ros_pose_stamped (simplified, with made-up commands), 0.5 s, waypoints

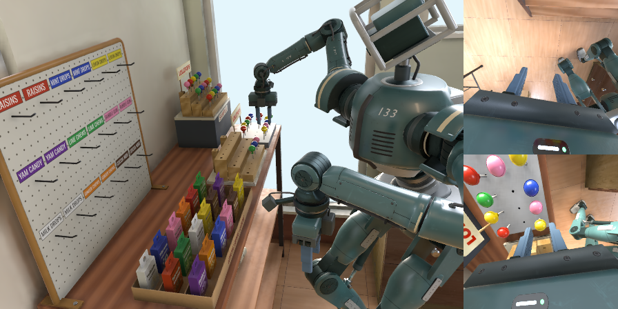R 161 -588 108, 0 0 -100, -82 57 0, 33. L 436 217 124, 0 0 -100, -72 -69 0, 53. Base. Camera 775 756 686, -29 -85 -44, -93 36 -9
right_pose: {position: {x: 0.1613, y: -0.5885, z: 0.1084}, orientation: {x: -0.464, y: 0.886, z: 0.002, w: 0.001}}
right_gripper: {position: 0.0334}
left_pose: {position: {x: 0.4356, y: 0.2169, z: 0.1241}, orientation: {x: 0.919, y: -0.393, z: -0.002, w: 0.000}}
left_gripper: {position: 0.0528}
base: {forward: 0.0000, left: 0.0000, turn_left: 0.000}

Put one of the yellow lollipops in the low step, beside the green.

right_pose: {position: {x: 0.1623, y: -0.5884, z: 0.0747}, orientation: {x: -0.464, y: 0.886, z: 0.002, w: 0.000}}
left_pose: {position: {x: 0.4356, y: 0.2168, z: 0.1241}, orientation: {x: 0.919, y: -0.393, z: -0.002, w: 0.000}}
base: {forward: 0.0000, left: -0.0001, turn_left: 0.000}
